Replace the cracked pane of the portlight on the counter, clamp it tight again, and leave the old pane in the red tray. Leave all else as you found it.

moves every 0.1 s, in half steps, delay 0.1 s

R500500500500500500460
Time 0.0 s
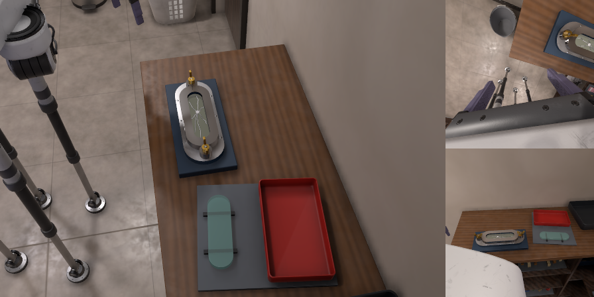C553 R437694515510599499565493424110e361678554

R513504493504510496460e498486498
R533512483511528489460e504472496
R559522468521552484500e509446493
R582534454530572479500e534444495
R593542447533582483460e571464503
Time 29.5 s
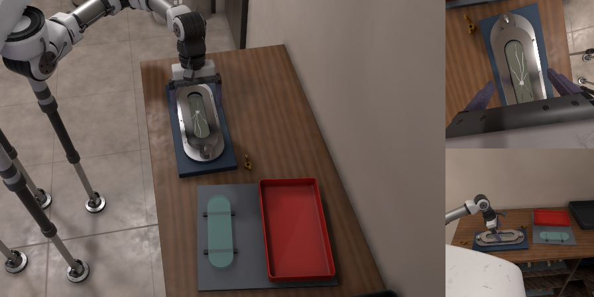C553 R486727455505595470401500483110e431692543

R500548500
R500540500
R500524502
R500508502
hold
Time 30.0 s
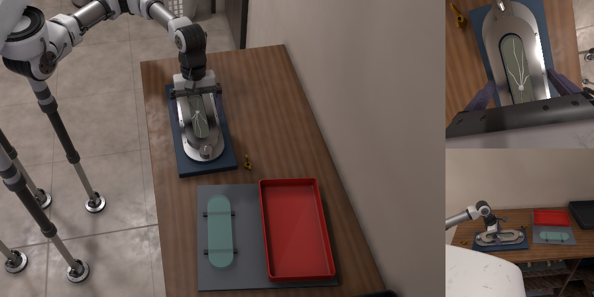C553 R486736455505595470401500483110e430696543

R500500500500500500460
R500500500500500500460
R500500500500500500460
R500500500500500500460
R500500500500500500460
R500500500500500500490
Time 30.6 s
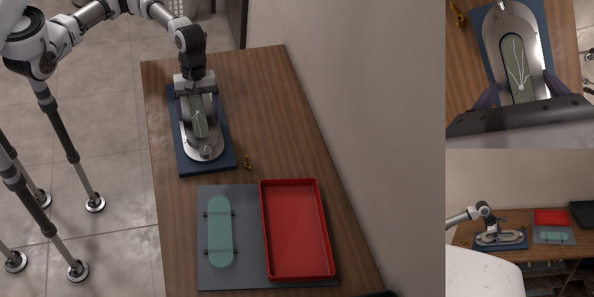C553 R486736455505595470401500483090e430696543

R500500500500500500490
R500500500500500500490
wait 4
R500478500
R500456500
R502432500
R508424501
R535438505500500500500
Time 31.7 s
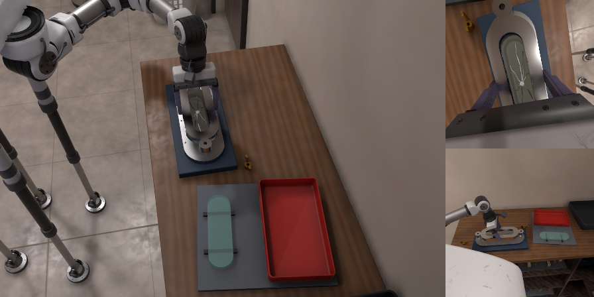C553 R487727455505595470401500483090e430693543

R565464512
R598486517
R616496521
R622502521
R616506521502498498500
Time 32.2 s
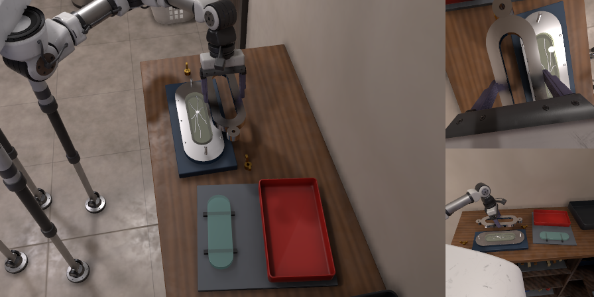C553 R508721458504595470401499484090e439687536

R594524517
R566542514
R535568507
R514580503
R502580500
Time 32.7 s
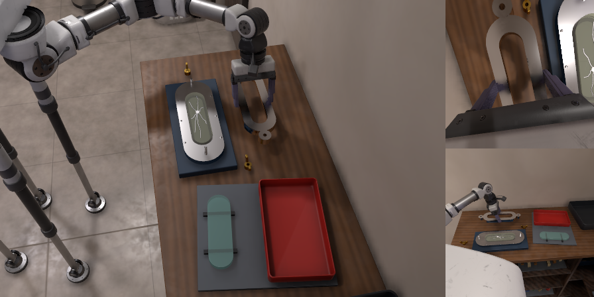C553 R526732462505596471402500483090e448690527

R498566500
R498546502
R498528500
hold
R498502500
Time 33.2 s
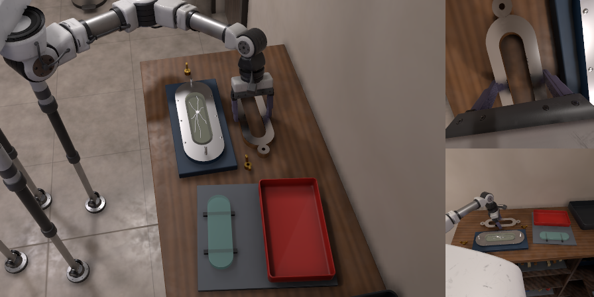C553 R526746461505595470402500483090e448698528

hold
hold
R500504500500500500520
hold
hold
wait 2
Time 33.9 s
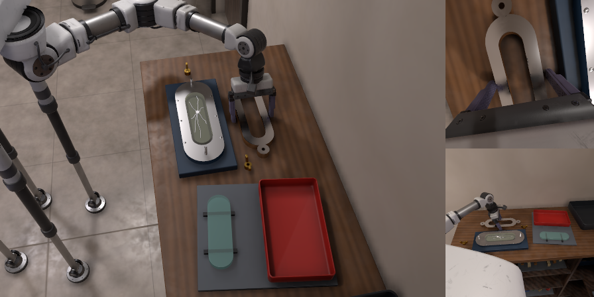C553 R526746462505595470402500482104e447698528

hold
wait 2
R500476500
R498450500
R494424499e500468502
R484418498500500500466e498466504
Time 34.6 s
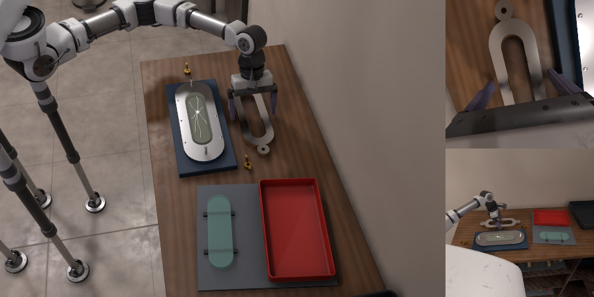C553 R526742462505595470402500482110e448696528

R457434492
R429460489
R402484483
R390494480
R384502479498502502500
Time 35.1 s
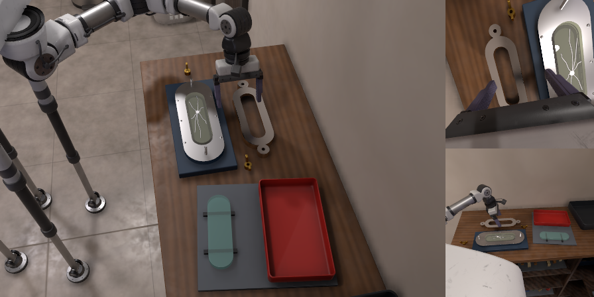C553 R513728459506595471402501482096e442691534

R388502480
R408502485
R435502488
R467502493
hold
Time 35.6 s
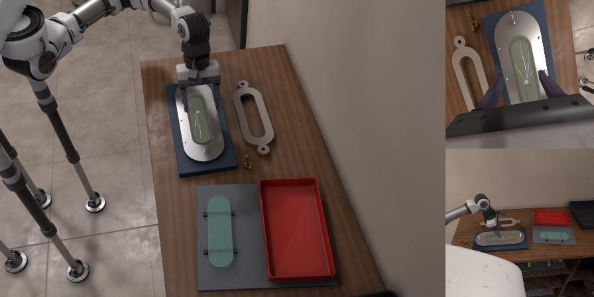C553 R488728455506595470401501483076e431692542

hold
R500500500
hold
hold
R498520500
R498538500
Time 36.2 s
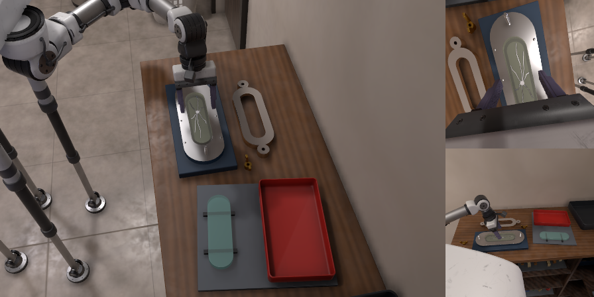C553 R487728455505595470401500483076e431692543

R498544500
R500538500
R500524500
hold
hold
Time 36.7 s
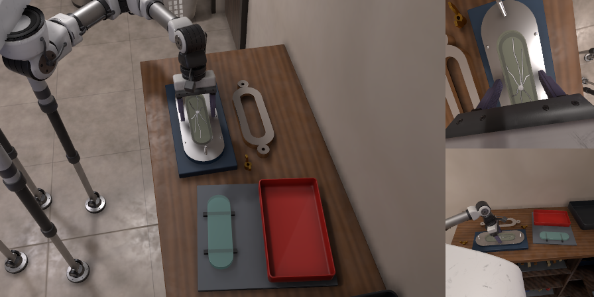C553 R486737455505595470401500483076e429696543

R500500500498500500460
R500500500498500500460
R500500500500500500460
R500498500500500500460
R498500500500500500460
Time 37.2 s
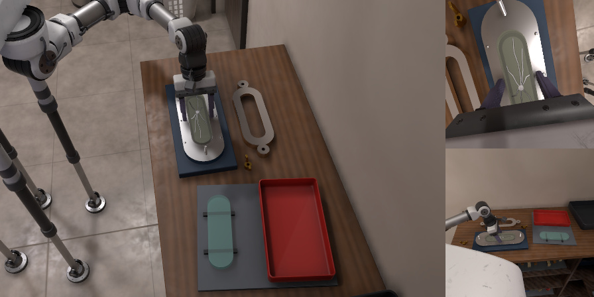C553 R486737455505595470401500483059e429697543

R500500500500500500490
R500500500500500500490
R500500500500500500490
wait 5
R500474500
R502448500
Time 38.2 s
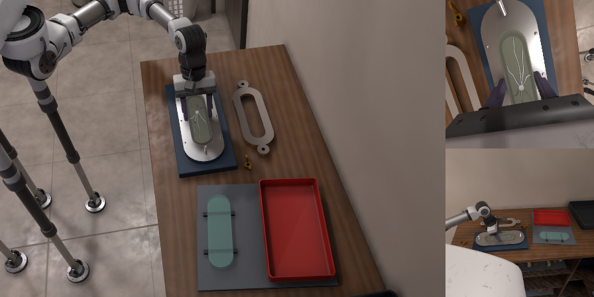C553 R486737455505595470401500483058e429697543

R505426493
R510424483
R530444455500502500500
R548470429500504500500e573482443
R562490408500506498500
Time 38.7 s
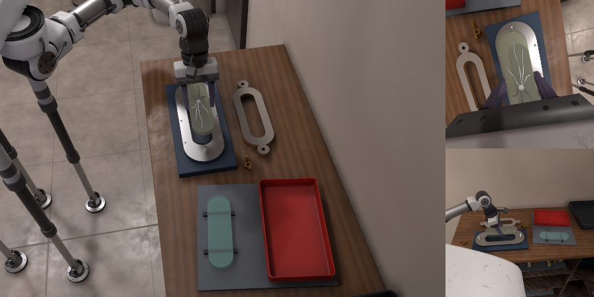C553 R489722451505595470401500484058e435688540

R569498397500506498500
R572500393
R572500393500504498500
R572500395500506498500
R572500395500506498500
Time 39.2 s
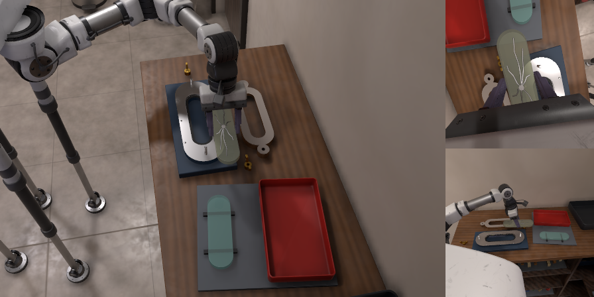C553 R506721425503595470401500488058e456685517

R572498393500506498500
R572498393498506498500
R572498393
R571500395500504498500
R569500399500506498500
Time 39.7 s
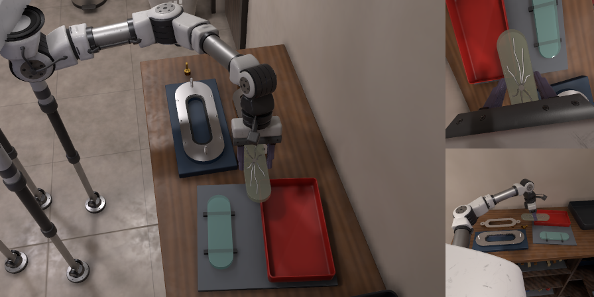C553 R524722398501595469400499493058e469683486

R565498405500506498500
R559506418
R548516433500502498500
R532530459
R516540482
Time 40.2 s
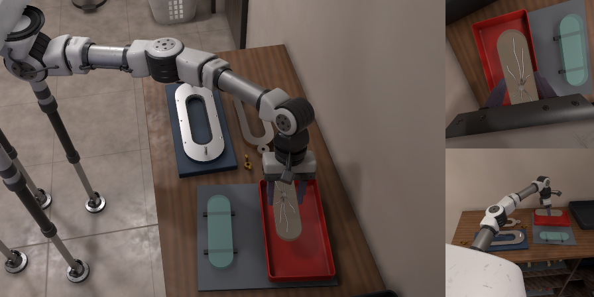C553 R539724375500595469400499497058e469681449

R506534499
R502514502500502498500
R500500500
hold
hold
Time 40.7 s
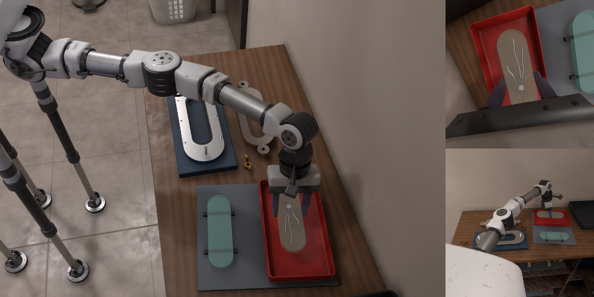C553 R541730373501595469400500498058e468684443

R498518502500498500500
R496538502
R496550502
R498544502
R498534502
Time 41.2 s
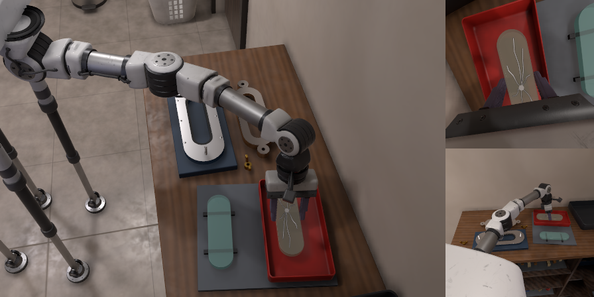C553 R541737373501595469400500497058e469687446

R500522500
R500510500
hold
hold
R500500500500500500512
hold
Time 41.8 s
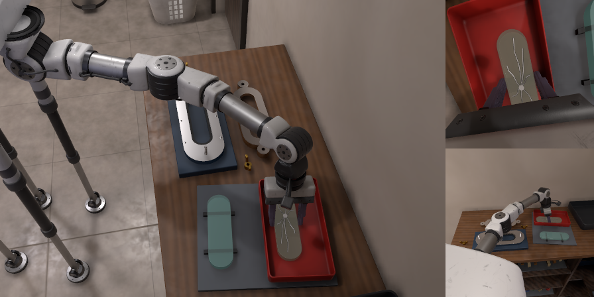C553 R541742373501595469400500497058e469690447

hold
hold
hold
hold
hold
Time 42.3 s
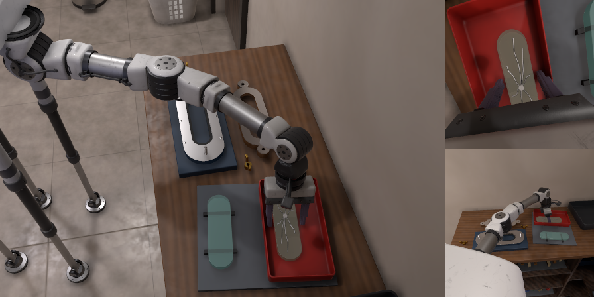C553 R541742373501595469400500497070e469690446

hold
R500476500
R498450500500498500506
R486432499
R468438497
R439458492
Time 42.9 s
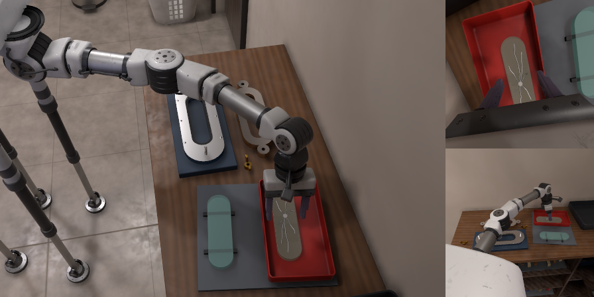C553 R539732373501595469400500496070e469686448

R409480488498502502500
R388494486
R378500487
R378502485498500500500
R386504487
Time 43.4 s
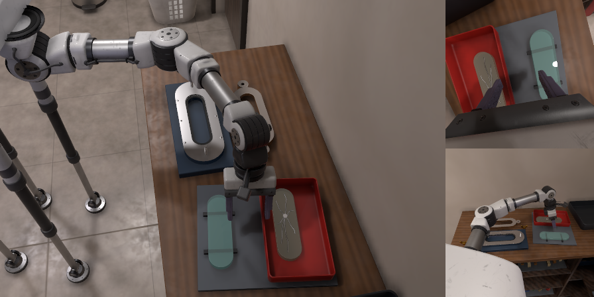C553 R514728370501595469400500497076e471684466

R419514490
R455526494498502502500
R486524497
hold
hold
